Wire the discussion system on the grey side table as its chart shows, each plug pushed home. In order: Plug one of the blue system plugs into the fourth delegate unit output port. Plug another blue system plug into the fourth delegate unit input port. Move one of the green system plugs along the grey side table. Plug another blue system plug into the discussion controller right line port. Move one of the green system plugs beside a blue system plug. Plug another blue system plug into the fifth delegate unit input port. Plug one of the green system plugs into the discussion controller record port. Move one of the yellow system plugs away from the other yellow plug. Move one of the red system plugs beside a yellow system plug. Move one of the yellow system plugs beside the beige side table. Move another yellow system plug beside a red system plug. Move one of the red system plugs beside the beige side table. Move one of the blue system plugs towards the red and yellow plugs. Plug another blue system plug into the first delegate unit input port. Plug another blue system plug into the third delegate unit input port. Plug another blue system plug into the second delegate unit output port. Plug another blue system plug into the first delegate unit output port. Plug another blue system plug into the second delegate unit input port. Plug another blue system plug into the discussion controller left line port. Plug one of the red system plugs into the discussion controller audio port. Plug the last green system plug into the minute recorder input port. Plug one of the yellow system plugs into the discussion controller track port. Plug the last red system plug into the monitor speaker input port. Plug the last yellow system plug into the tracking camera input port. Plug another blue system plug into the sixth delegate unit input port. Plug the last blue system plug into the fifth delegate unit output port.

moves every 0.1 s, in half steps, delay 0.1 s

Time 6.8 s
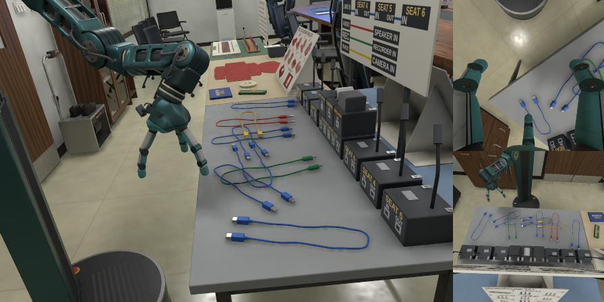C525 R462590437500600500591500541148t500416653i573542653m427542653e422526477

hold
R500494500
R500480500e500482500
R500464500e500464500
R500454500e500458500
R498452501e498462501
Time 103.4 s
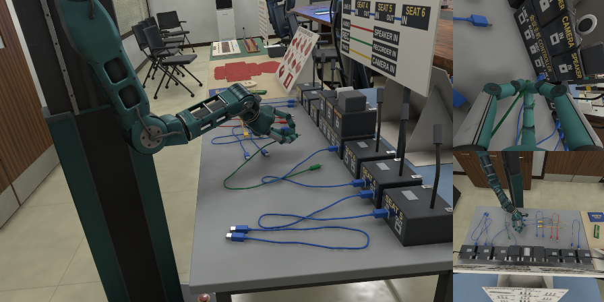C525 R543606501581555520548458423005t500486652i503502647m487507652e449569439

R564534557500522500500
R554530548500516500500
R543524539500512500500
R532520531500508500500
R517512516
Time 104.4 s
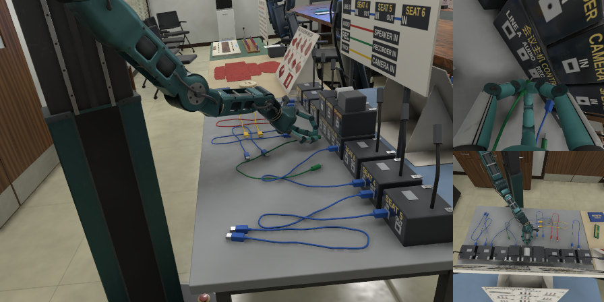C525 R562616517584555503530458414005t500486652i504502647m487507652e471554460

R504502503499502498500t500505498i503501501m505496497
R508504503499504494500m505496497
R511502503501504493500m506496497
R510500502t500505498m506496497
R507500501
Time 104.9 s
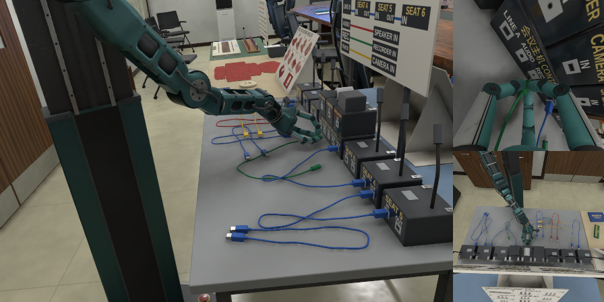C525 R563616517586552501527457414009t500486652i508504649m487508652e473552462

R507500501
R507498501
R509500500
hold
hold
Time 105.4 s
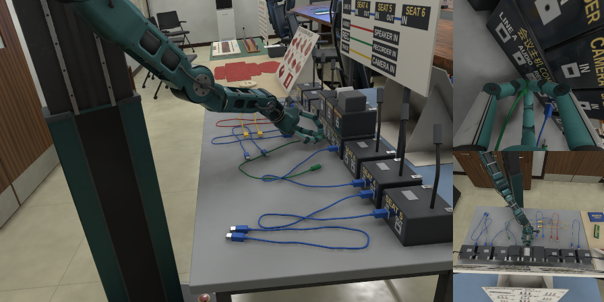C525 R566616517586551501526457414009t500486652i508504649m487508652e475550464

hold
R502500499513498500500
R504500498525498500500
R504498495528500501500i499500500m507495497
R504498495522500500500t500506497i498499499m508494496
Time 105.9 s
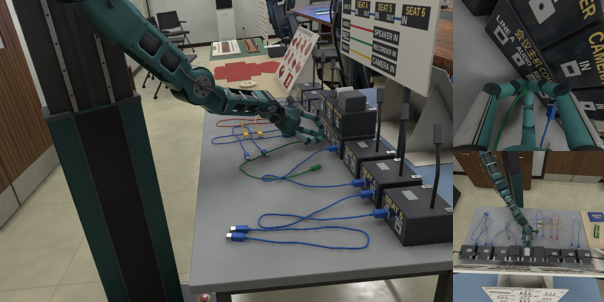C525 R566616517585552506527466410009t500486652i508504649m487508652e475551461

R503498501499500498500t500508496i496498498m509493494
R502500504474500498500t500509496i496498498m511493494
R504500507465500498500t500509495i496497497m512492493
R503500505463500499500t500510495i496498498m513491493
R503498505466502500500m513491492
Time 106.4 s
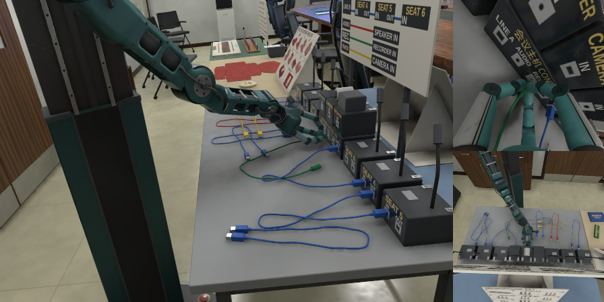C525 R566617517586551503527459413005t500486652i504502647m487507651e476550463

R504498503473502500500m513491492
R503498501489500501500m513491492
R502498499509500500500
R502498495521500501500
R501498493528500501500
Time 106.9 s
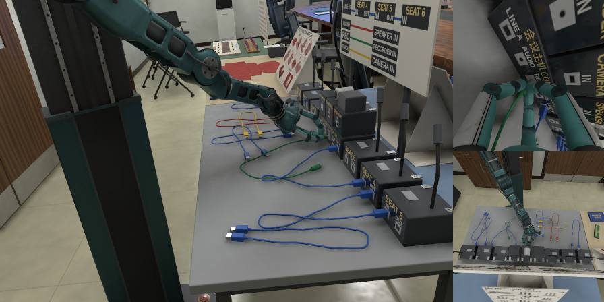C525 R566616518586551495527446420005t500487652i503502647m487507651e479543469

R502500495534500500500
R502500495536500499500
R502500495534500500500
R503500496516500501500
R503498501492500497500
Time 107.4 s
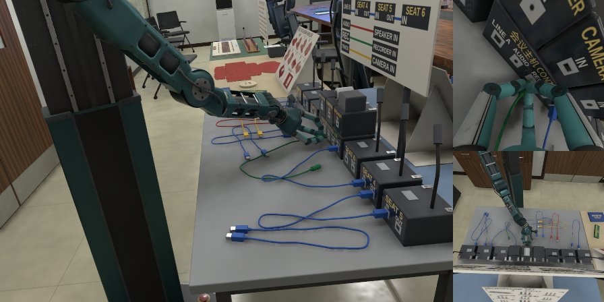C525 R566616517585551510527473408005t500486652i503502647m487507651e475552460

R502498504478500498500
R503500505475500500500
R504500503482500500500
hold
hold
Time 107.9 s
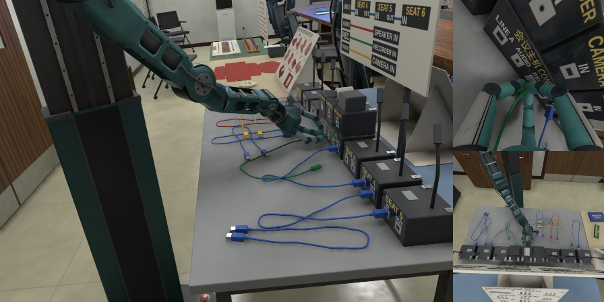C525 R566616517586552503527460412004t500486652i503502647m487507651e476550463

R503500501497500499500m513491493
R503500501488500499500m513491493
R504500503479500499500m513491493
R505500504475500500500m513491492
R504500503475500500500m513491492
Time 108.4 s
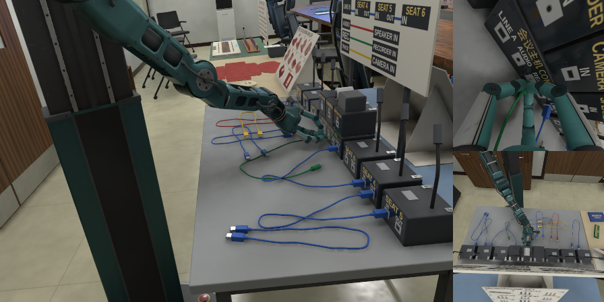C525 R566616517586551498527452416004t500486652i503502647m487507652e477547466

R504500500488500499500i498499499m513491492
R504500498509500500500m513491493
R503498496522500500500m513491493
R503498494530500500500t499510495m512491493
R503498494534500500500t499510495m513491493
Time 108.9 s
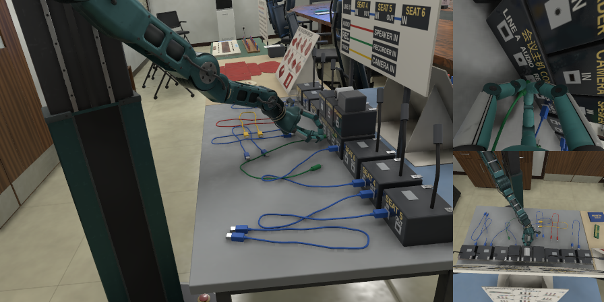C525 R567616518586551497527450417004t500486652i503502647m487507651e478546467

R503498494537500501500t499510495m513491493
R503500494537500501500t499510495m513491493
R503500496515500499500t499510495m512491492
R504498503485500497500t499510495m513491492
R504498507468500499500t499510495m513491492
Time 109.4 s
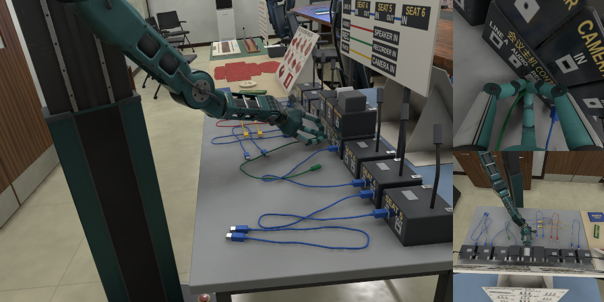C525 R567616517585551511527475407004t500486652i503502647m487507652e475552459

R504498507463500499500t499510495m512491493
R505500504463500499500t499510495m512491493
R505500504468500499500t499510495m512491493
R503498501487500500500t499510495m512491492
R500498500510500502500t499510495m512490492
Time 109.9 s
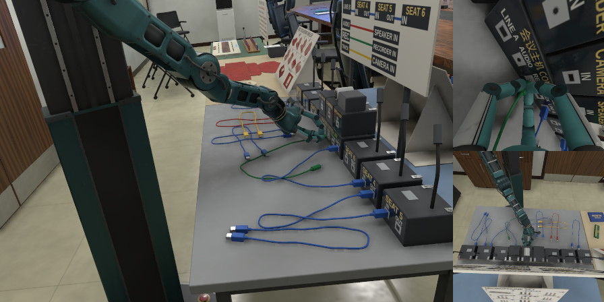C525 R567616518586551495527447420004t500486652i503502647m487507652e480542469

R500500496521500501500t499510495i498500499m512491493
R500498496522500500500t499510495i498500499m512491493
R500500496516500501500t499508496i501501501m509492495
Rt499507497i503502502m508493495
R500500500502500499500t499507497m509493495
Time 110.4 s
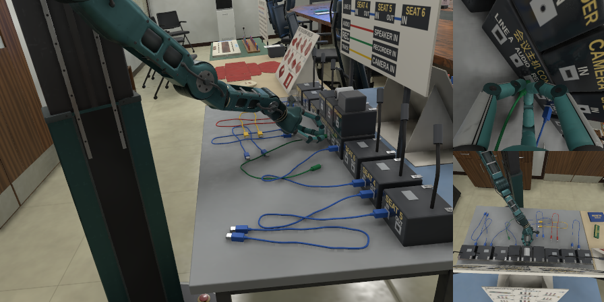C525 R567616517586552502527459413005t500486652i503502647m487507652e477549464

Ri501501500m508494495
Rt500504498i502501501m505496497
Rt500502499i501500500m502498499
Rt500499500i499500500m501500500
Ri500500499m499500500
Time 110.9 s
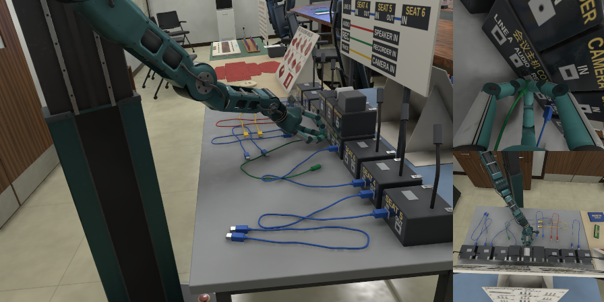C525 R567616517586551502527459413008t500485652i506503649m487508652e476549463

Rt500499500i501501500m499501500
Rt500498500i503501501m498501500
Rt500496500i504502501m497502500
hold
Ri505503501
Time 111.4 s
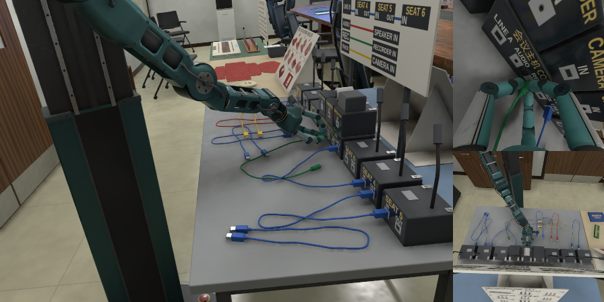C525 R567616517586551502527459413015t500481652i508505649m484509652e476549463

Ri506504502
Ri507504503
Rt500499500
hold
Ri502501501
hold
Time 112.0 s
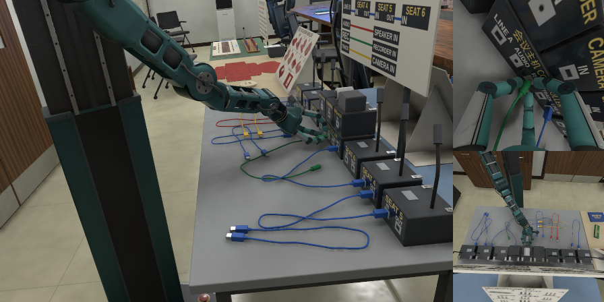C525 R567616517586551502527459413024t500479652i517510652m483510652e476549463

hold
R494502501498500501500
R487506500497498504500
R481508499497498504500
R480506497497498504500
R486504498497498504500
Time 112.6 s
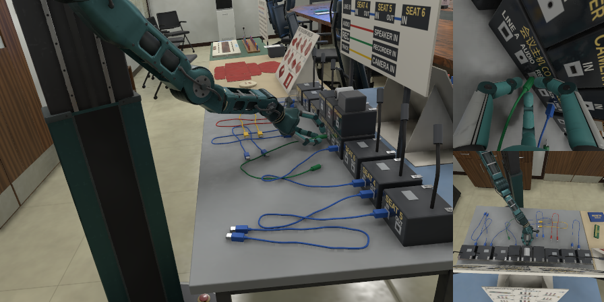C525 R564617517585553502529458414024t500479652i517510652m483510652e475551463

hold
hold
Rt500501500i499499500
Rt500505500i496498500m504498500
Ri496497500
Rt500505500i495497500m504498500
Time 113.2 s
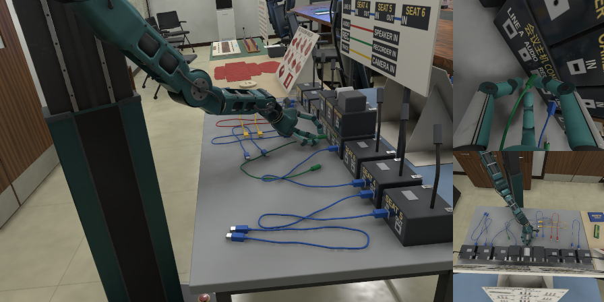C525 R563618517584554503530458414019t500482652i515509653m484509652e473552462

Rt500505500i495497500m504498500
Rt500505500i495497500m504498500
Rt500504500m504498500
Rt500501499i497498498m501499499
Rt500502498i496497497m503498498
R504500498512500501500
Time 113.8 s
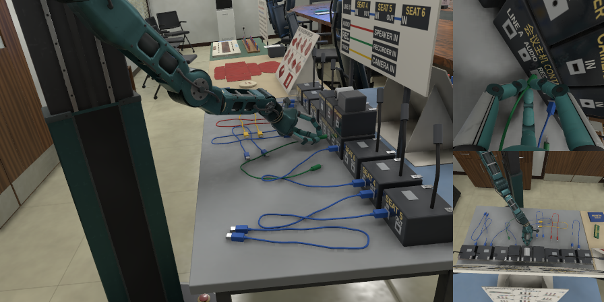C525 R563617517584554503530458414007t500488653i510506653m489506652e473552462

R510496497526500502500t500504499i495497498m504498499
R511494499512500501500
R512494501486500498500
R516496505470500498500m504498498
R519496506463500499500
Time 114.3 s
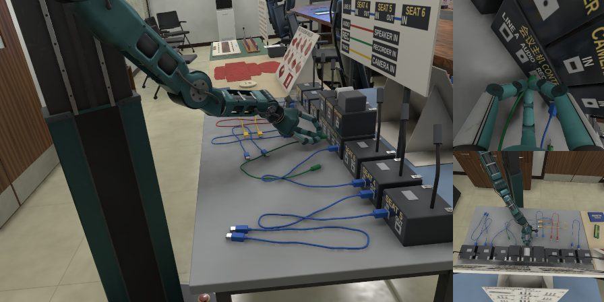C525 R564617517583555505530463412005t500489652i508505652m490506652e474552461

R520494503483500498500
R521494498515500499500
R523494492533500499500
R525494492538500498500
R525494496514502497500
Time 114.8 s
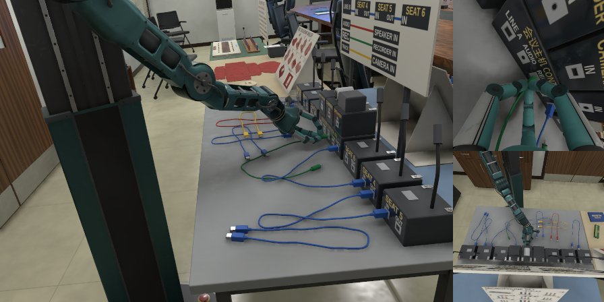C525 R564617517583555504531460413005t500489652i508504652m489506652e476550463

R525494500485502497500
R523496506469500496500
R518496504464500496500
R518496500485502497500
R518496495515502499500
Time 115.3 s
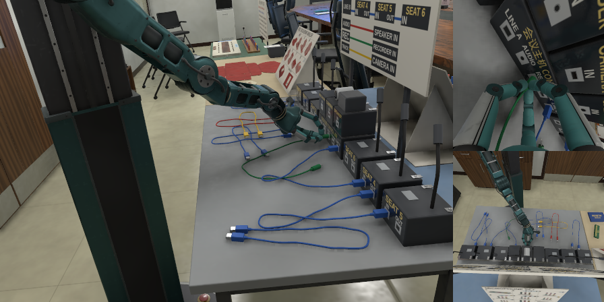C525 R565617518584555498530450419005t500489652i508504652m489506652e479544467

R512498494522500500500
R505500493
R500502496
R497502499
R497502499
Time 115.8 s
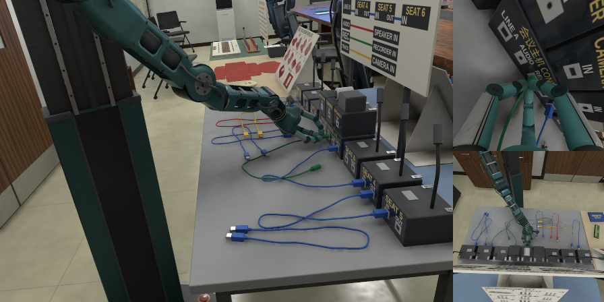C525 R565617517584555502530458414004t500489652i508504652m490506652e476550463

R497502499
hold
hold
hold
Rt500499499i501501499m500500499
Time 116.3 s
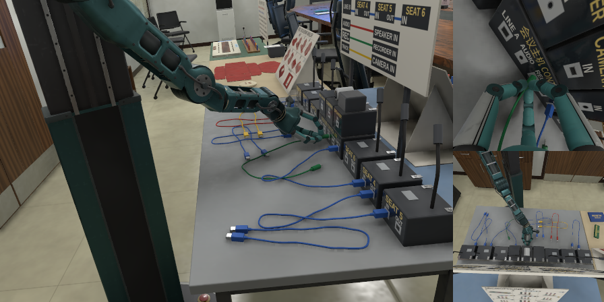C525 R565617517584554502529458414004t500489652i508504652m490506652e475550463

Rt500494500i507504500m495503500
Rt500491501i510506501m493504501
Rt500492501i509505501m493504501
Rt500496500i505503501
R502498499
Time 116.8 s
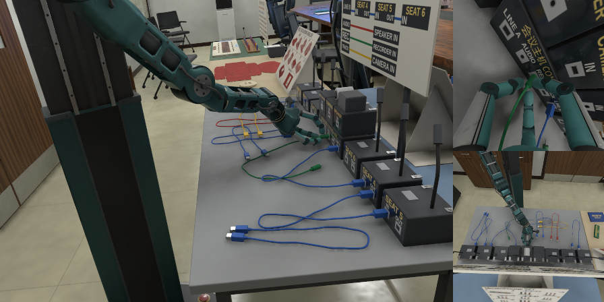C525 R565617517584555502530458414021t500481653i516509652m484509652e475550463

hold
hold
hold
R496480502t500497500i502501500m498501500
R491460500
R476446492501506502500i502501500
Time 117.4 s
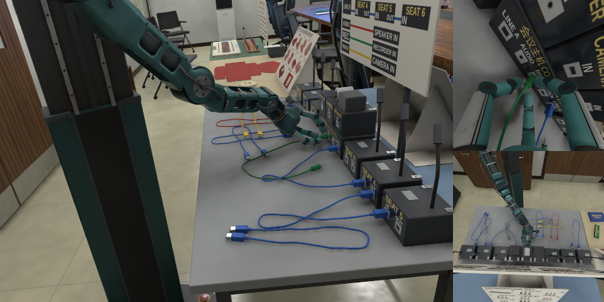C525 R565615517584555502530458414025t500479652i518510653m482511653e474552462

R462442484502516504500
R449454472503526505500
R439468464502534508500
R434480460502538508500
R435486462504538507500
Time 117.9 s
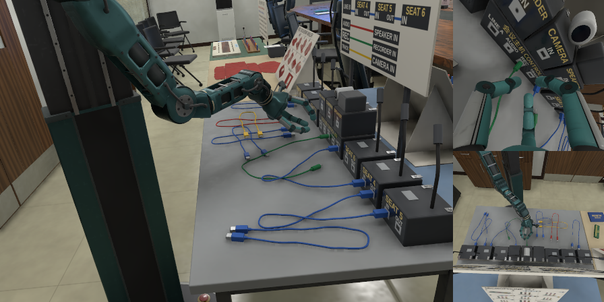C525 R553603511580559489516461409029t500477652i520512653m480511653e462560456

R435490462504538507500
R435490462502538508500
R435492462502540508500
R435492462501540506500
R436492464503538505500
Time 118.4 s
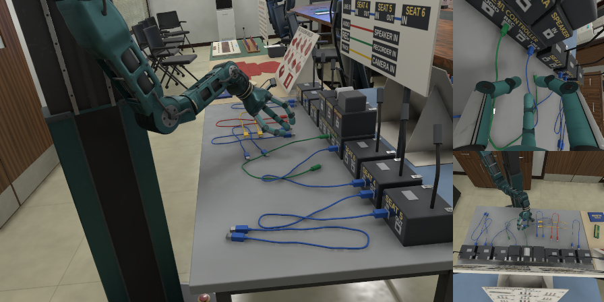C525 R535600499567565465486464408030t500477652i520512653m480512653e452565453

R436494464504538507500
R439494466501536506500
R446496470501532506500
R458496475500526504500
R468496483500520504500
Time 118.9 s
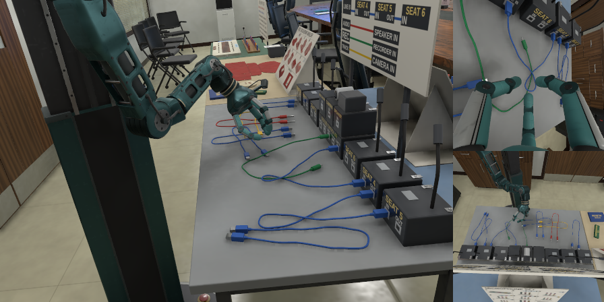C525 R517598489548570447458465416030t500477652i520512653m480512653e447566451

R482500491
R495500496
hold
hold
hold
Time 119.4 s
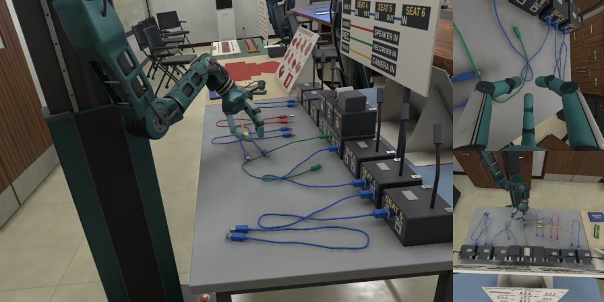C525 R513597486542571443452464420030t500477652i520512653m480512653e446567451

B494500493
B483500480
B471501463
R497500506499502498500 B461502448
B453503438
